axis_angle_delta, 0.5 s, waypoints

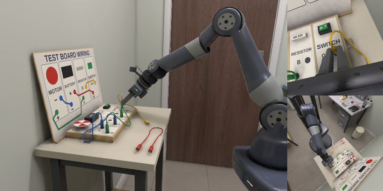R 612 -292 56, 68 -16 -72, -24 -97 -1, 11. Base. Camera 552 686 349, -3 -97 -26, -100 3 1

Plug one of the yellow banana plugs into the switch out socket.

position: 0.0 0.1 -2.2; rotation: 0.28 0.96 -0.03 0.3; gripper: 0.0
base: 0.0 0.0 0.0
